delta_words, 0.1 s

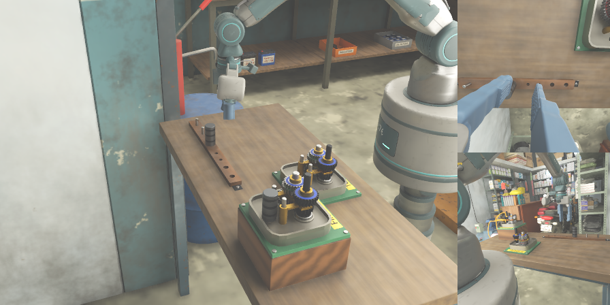R 0 622 1265, 0 100 -3, 9 -3 -100, 40. Base. Camera 1567, 0 51 86, 100 0 0

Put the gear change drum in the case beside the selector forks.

R left 43 down 13 away 25 tipaway 1 ccw 12 B500500500
